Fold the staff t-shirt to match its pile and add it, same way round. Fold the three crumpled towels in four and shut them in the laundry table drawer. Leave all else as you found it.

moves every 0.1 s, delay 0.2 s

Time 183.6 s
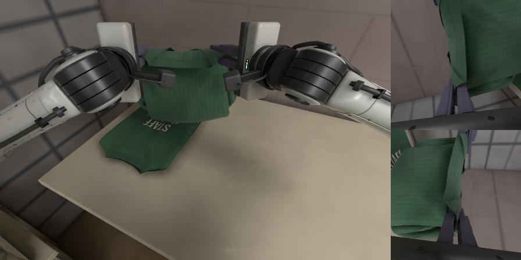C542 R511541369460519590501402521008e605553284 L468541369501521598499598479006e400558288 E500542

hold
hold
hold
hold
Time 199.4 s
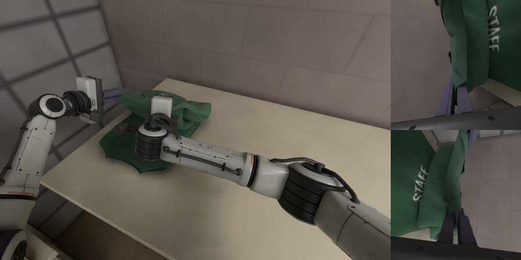C542 R477590380501531595515406531008e547573291 L438589399541535584485594469006e411592271 E500542

R494511489499500501500 L494510489
R494510489498500501500 L495511488498500501500
R495510488498500501500 L495511488
R495511488498500501500 L494510488498500501500
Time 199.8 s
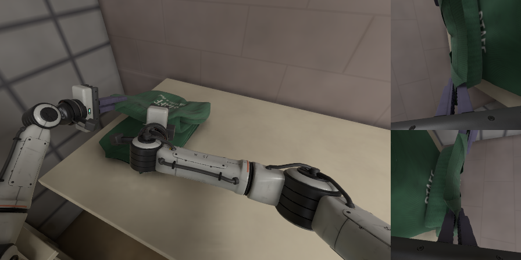C542 R474594375501533594516407533008e546575289 L436594394541536584484593467006e409595266 E500542

R494511488 L494511488
R494511489499500501500 L495511489499500500500
R495511489498500501500 L495512489498500500500e500506490
R495511490 L495511490498500501500
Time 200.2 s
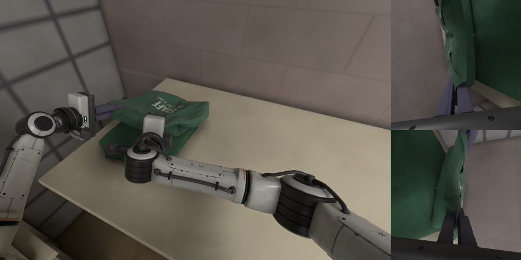C542 R472599370500535594517408535008e544578287 L433599389540539583483592465006e407597261 E500542

R495512490 L496512490
R495512489498500501500 L495512490499500501500
R495512489 L495511489498500501500
R495512489 L495512489
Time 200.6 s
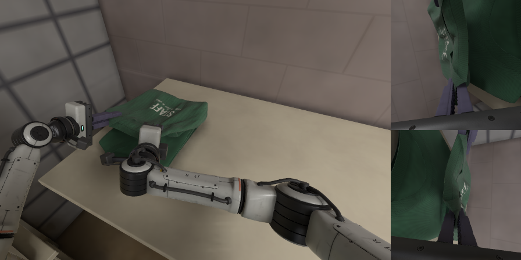C542 R470604366500537593518409536008e543580285 L431604384540541582483591463006e406599256 E500542

R495512490499500500500 L495513489
R495511490498500501500 L495512490499500501500
R495511490 L495510491498500501500
R497507494 L497506494
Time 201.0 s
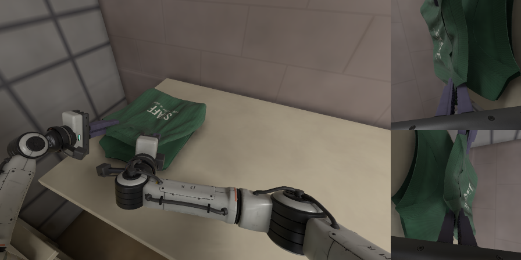C542 R468609361499538592519409538008e541582283 L429609380539542582482591462006e405601252 E500542

R499502498
R500500499499500500500
hold
hold
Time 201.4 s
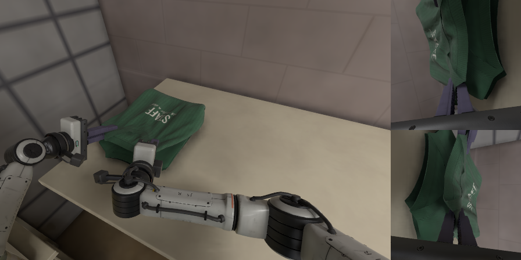C542 R466612359499539592519410539008e540584282 L428612377539544581481590461006e404601250 E500542

hold
hold
R500500500500500500522 L499500500500500500524
L498500501
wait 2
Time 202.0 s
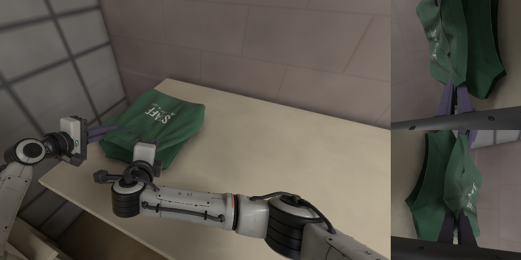C542 R466612359499540592519410539010e540584282 L427612378539544581481590461006e404601250 E500542

L500500500
R500504498498500500500
R499504493496500501500 L497503495497501501500
R498504487495500502500 L494503489495501502500
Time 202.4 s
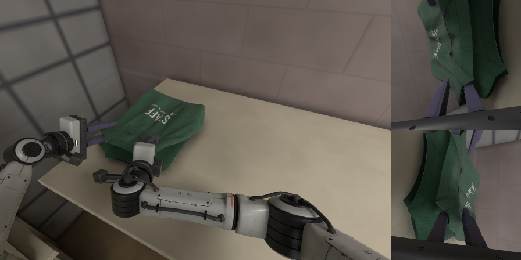C542 R466611359499539592519410539029e540583282 L427611378539543581481590461030e404601250 E500542

R499504484494500502500 L492503487495500503500
R500504484494500502500 L491503488495499503500
R500504485494501502500e501501500 L491503488495499503500
R500504486494501502500 L492503487495500502500
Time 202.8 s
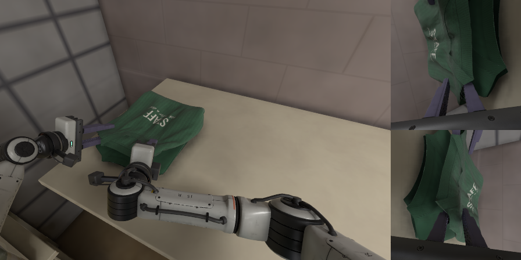C542 R465611353497545589522413545029e541585281 L425612373538550578478587455030e400600249 E500542

R499504485494500501500 L491502487495500502500
R500504484494500501500 L491502488495500503500
R500504484494501502500 L492502487495500503500e495497497
R500503483494501502500 L494502486495501502500
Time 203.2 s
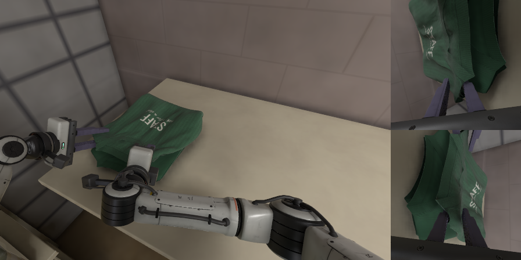C542 R464611347496551586525418551029e541585281 L421612368536556574476583449030e397598246 E500542

R499503482494500502500 L494501486495500502500
R500502483495500501500 L493501486495500503500
R500502483495500501500 L493500486495500503500
R499502482494500502500 L494500485495500502500
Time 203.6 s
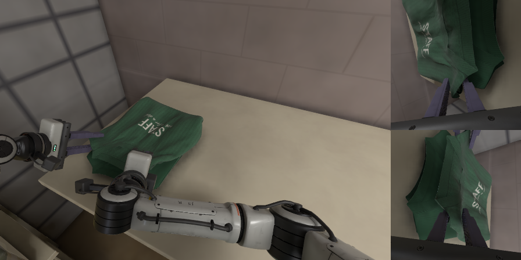C542 R463611340494557582528422556030e541587279 L419612361534563570472578443030e394597244 E500542

R499501482494500502500 L495499485495501502500
R499500483495500502500 L495499486496501502500
R499497484496500502500 L497496486497500502500
R499494485497500501500 L500493485497500501500
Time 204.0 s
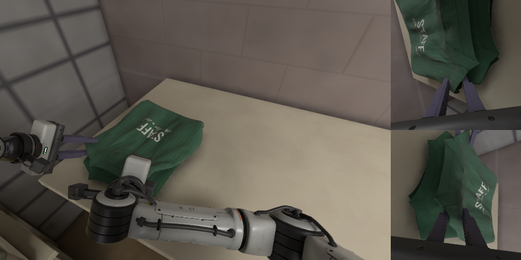C542 R463611332492563577530428562030e541589278 L416612355532569565469573438030e390595242 E500542

R499492485497500501500 L501491485497500501500
R499491486497501501500 L502492485497500501500
R499491486497501501500 L502492485497500501500e497498497
R501491486497500502500 L502491486497500501500
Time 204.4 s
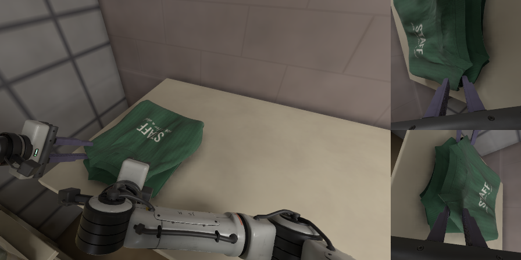C542 R463608326491567574532431565030e539589276 L416608348530572562468569435030e387593239 E500542

R513487488497500502500 L507487490496500501500
R525483490497500501500 L511483494496500502500
R529481490496500501500 L514481497497501502500
R527481490497500502500e517494510 L513481497497501502500
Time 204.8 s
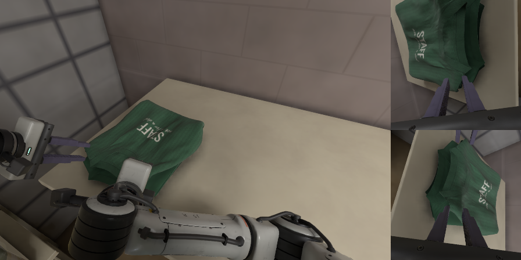C542 R468602320489570571533435569030e542590277 L419603343528576559467565432030e386591242 E500542

R518484491498499502500e524467534 L510485497497500501500
R515490495498500500500e526449544 L507490498
R516494497498502499500e518465526 L506493499498500500500
R514493497498501500500e512483511 L506492499498500501500
